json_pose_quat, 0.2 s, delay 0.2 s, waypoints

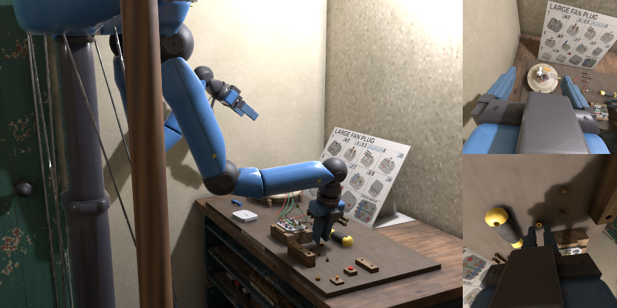R 512 -233 45, 0 26 -97, -100 0 0, 19. L 514 249 348, 77 0 -64, 0 -100 0, 94. Base. Camera -318 -1448 638, 40 89 -23, 91 -41 -2
{"right": {"position": [0.512, -0.233, 0.045], "rotation": [0.094, -0.700, 0.702, 0.092], "gripper": 0.019}, "left": {"position": [0.514, 0.249, 0.348], "rotation": [0.001, -0.906, 0.002, -0.422], "gripper": 0.094}, "base": [0.000, 0.000, 0.000]}

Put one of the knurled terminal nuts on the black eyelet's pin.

{"right": {"position": [0.512, -0.232, 0.036], "rotation": [0.094, -0.700, 0.702, 0.091], "gripper": 0.007}, "left": {"position": [0.513, 0.250, 0.349], "rotation": [0.000, -0.907, 0.002, -0.420]}}
